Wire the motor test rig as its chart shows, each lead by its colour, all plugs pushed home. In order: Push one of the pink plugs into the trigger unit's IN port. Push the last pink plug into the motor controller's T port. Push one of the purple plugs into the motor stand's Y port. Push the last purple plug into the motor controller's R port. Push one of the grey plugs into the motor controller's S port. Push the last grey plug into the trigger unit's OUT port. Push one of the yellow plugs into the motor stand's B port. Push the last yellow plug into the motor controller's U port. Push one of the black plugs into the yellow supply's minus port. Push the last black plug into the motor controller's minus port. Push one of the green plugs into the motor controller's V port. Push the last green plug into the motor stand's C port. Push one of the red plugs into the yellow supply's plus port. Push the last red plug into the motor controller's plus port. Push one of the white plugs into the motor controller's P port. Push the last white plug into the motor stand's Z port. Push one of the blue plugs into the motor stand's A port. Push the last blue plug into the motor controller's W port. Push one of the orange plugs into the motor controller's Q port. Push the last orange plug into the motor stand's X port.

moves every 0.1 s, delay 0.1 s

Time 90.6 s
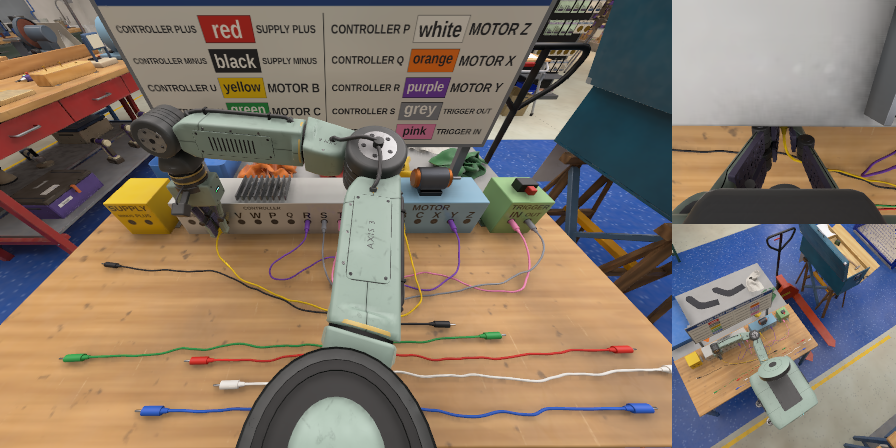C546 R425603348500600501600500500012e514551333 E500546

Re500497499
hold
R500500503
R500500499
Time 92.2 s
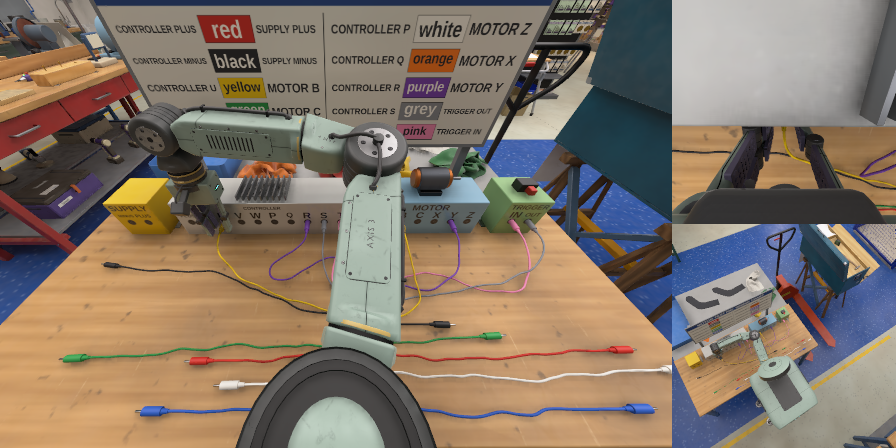C546 R425602348500600503600500501028e514549333 E500546

R488477487499491500500
R480481484499486500500
R475487483500483500500
R474493485500482500500e476497501
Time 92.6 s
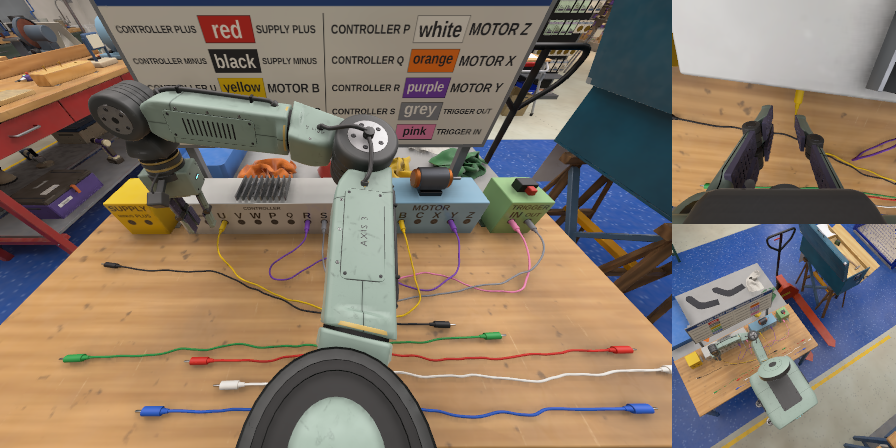C546 R419593343500600502599500516028e509546332 E500546

R472495488500481500500e473499501
R472497490500482500500e473501501
R470498490500482500500e472503500
R470499491500481500500e471504499
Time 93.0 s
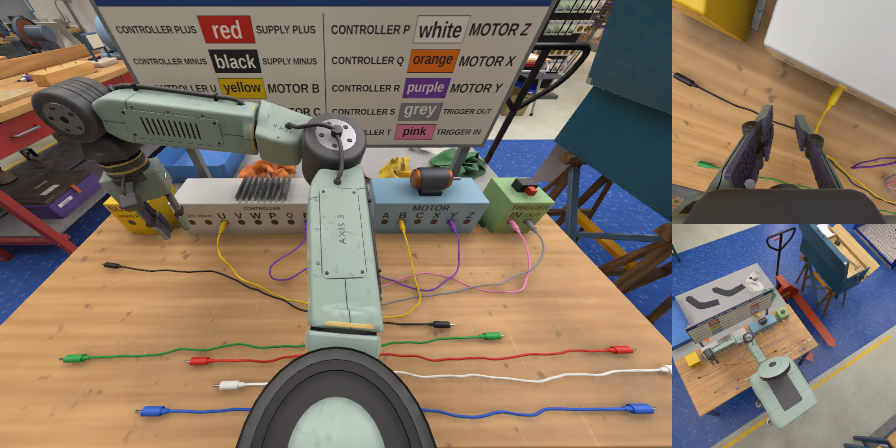C546 R406591337499600502590500543028e497546333 E500546

R469500492500481500500e470504498
R469500493500482501500
R469500493500482501500
R469500493500481500500
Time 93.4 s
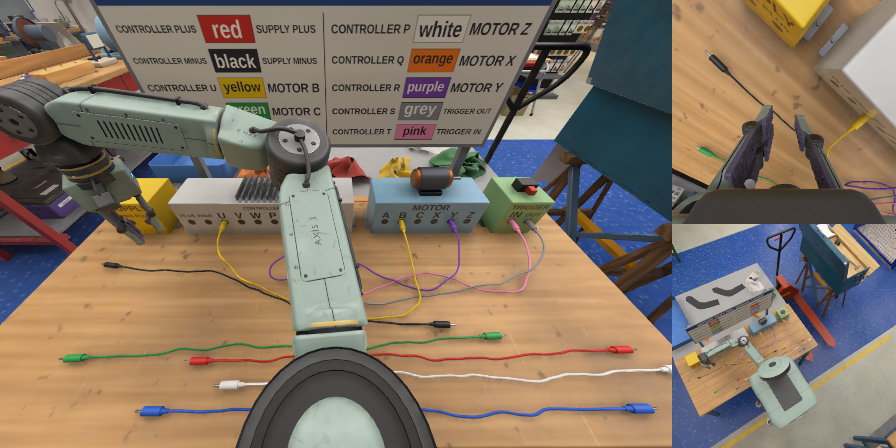C546 R393590334499600501575500567028e483547332 E500546

R469501493500481500500
R470503492500482501500e472502492
R471504492500482501500
R472506493501482500500
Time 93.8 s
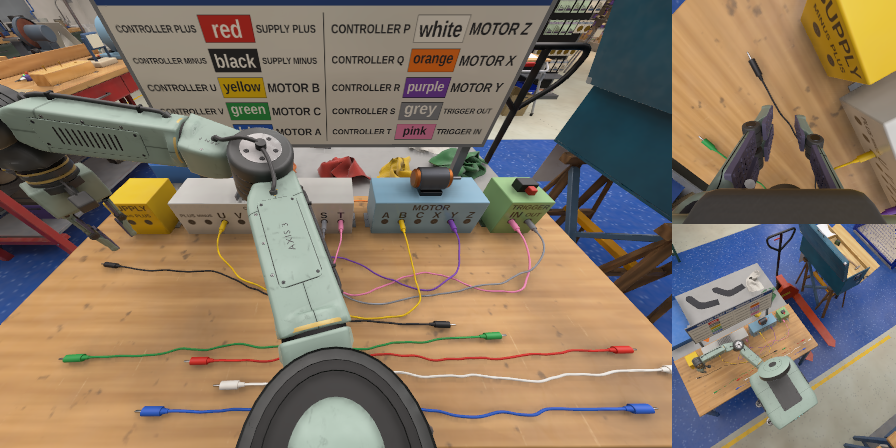C546 R379591331499600500552500585028e469550329 E500546

R473510493501482500500
R475512492500482501500
R478513493500484501500
R482512494500487500500
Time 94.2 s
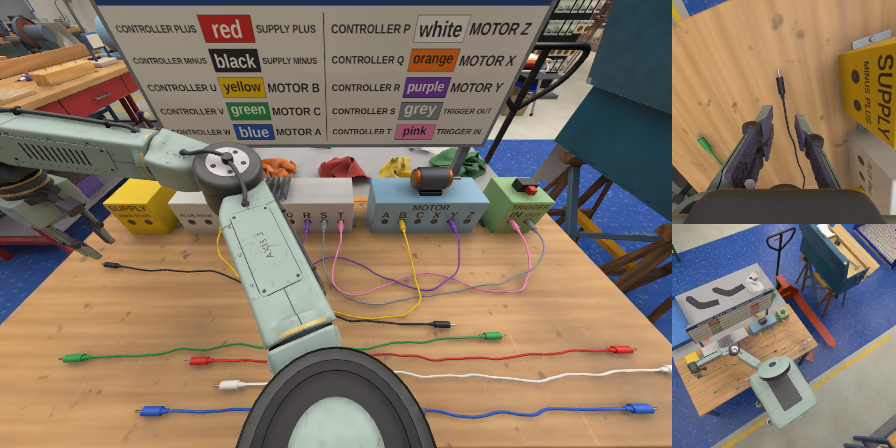C546 R368596327499600500527500596028e458553325 E500546

R487509495501491500500
R493505497501495501500
R497502499500498501500
hold
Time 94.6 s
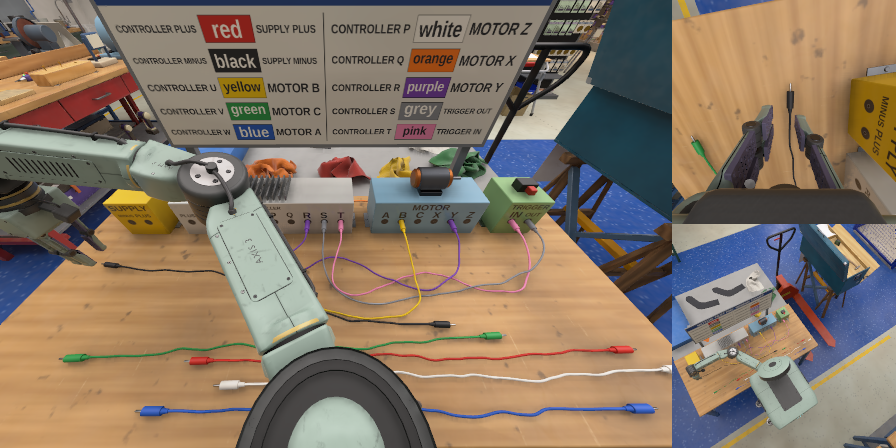C546 R363599326499600501515500599028e452556323 E500546

hold
R500507503e502499501
R500516506500500501496
R500522506
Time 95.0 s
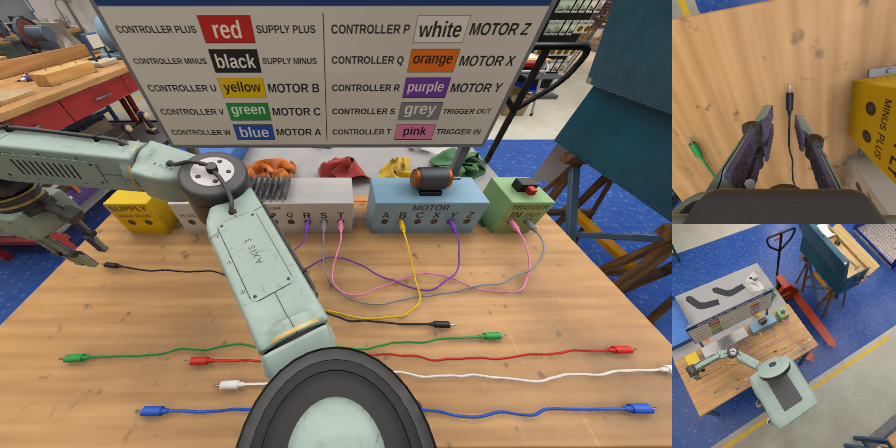C546 R363601327498600500515500599028e452556323 E500546

R500525506500500501500
R499522504
R500518501
R500513500
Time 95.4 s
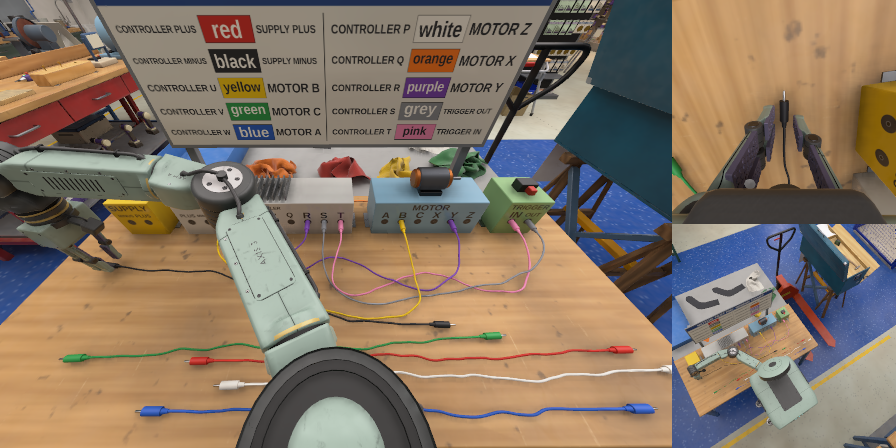C546 R362611328497600500515500599024e454561325 E500546

R500509500
R500505500
hold
hold
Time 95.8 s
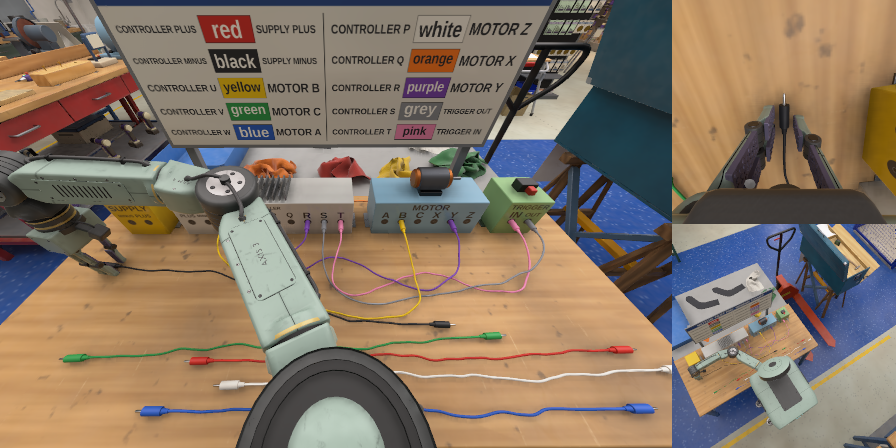C546 R362615328497600500515500599024e454564326 E500546

R500500500500500500476
hold
hold
hold
hold
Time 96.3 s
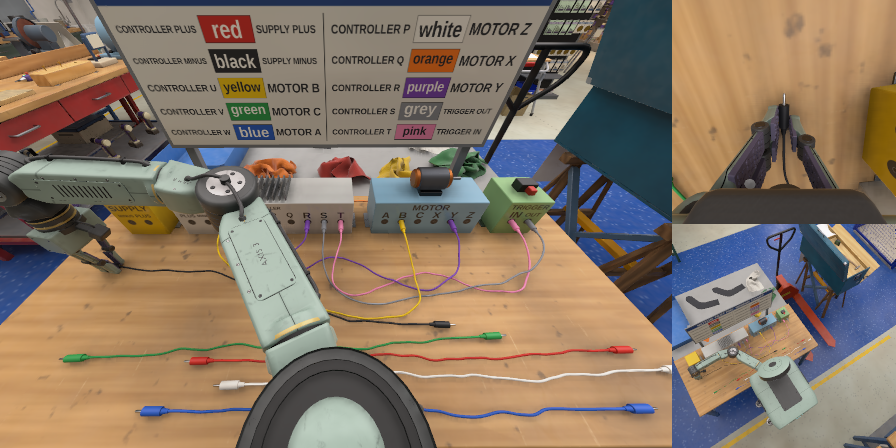C546 R362615328497600500515500599013e454564326 E500546

hold
hold
hold
hold
